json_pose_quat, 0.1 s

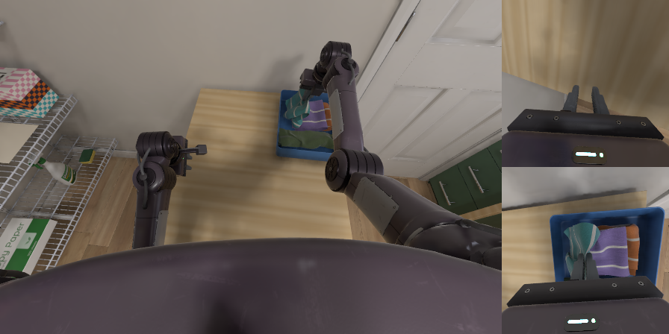R 721 -242 870, 26 12 -96, -11 -98 -15, 4. L 468 193 837, 34 -5 -94, -94 5 -34, 25. Base. Camera 121 -3 1414, 49 -2 -87, -4 -100 0
{"right": {"position": [0.721, -0.242, 0.870], "rotation": [0.069, -0.988, 0.062, -0.127], "gripper": 0.004}, "left": {"position": [0.468, 0.193, 0.837], "rotation": [0.108, -0.677, 0.715, -0.136], "gripper": 0.025}, "base": [0.000, 0.000, 0.000]}

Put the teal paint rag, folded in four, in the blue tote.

{"right": {"position": [0.720, -0.256, 0.860], "rotation": [0.086, -0.986, 0.065, -0.126], "gripper": 0.000}, "left": {"position": [0.468, 0.193, 0.836]}}
